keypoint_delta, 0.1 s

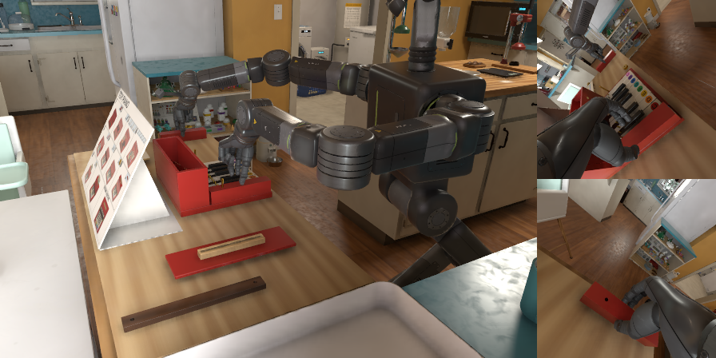R -325 510 1524, 0 100 0, -44 0 90, 27, tips 16 24 126, 21 67 127, 3 66 127, -10 40 66, -21 39 60. L -77 467 1031, -12 99 -5, 38 0 -92, 43, tips 15 -18 125, 24 -76 125, 7 -76 125, -10 -40 67, -21 -39 59. Base. Camera 1416, 0 42 91, 100 -1 0

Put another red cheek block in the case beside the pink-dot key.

R503498497493501514506500488t502527492i500486496m501491497r500500500l500500500 L500500500502500496498500504t500500500i500500500m500500500r500500500l500500500 B500500500
